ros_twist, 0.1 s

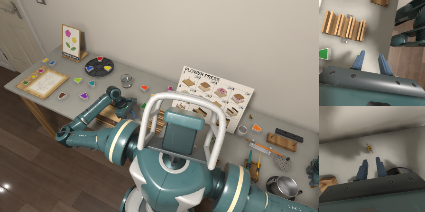R 393 -644 61, 2 -25 -97, -100 -7 -1, 24. L 281 319 110, -1 -49 -87, -100 0 1, 40. Base. Camera -246 -45 1046, 58 23 -78, 42 -91 4

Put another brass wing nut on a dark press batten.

right_twist: {linear: {x: -0.005, y: -0.016, z: -0.010}, angular: {x: 0.00, y: 0.01, z: -0.13}}
right_gripper: {position: 0.024}
left_twist: {linear: {x: 0.000, y: 0.000, z: 0.000}, angular: {x: 0.00, y: 0.00, z: 0.00}}
left_gripper: {position: 0.040}
cmd_vel: {linear: {x: 0.000, y: 0.000}, angular: {z: 0.00}}
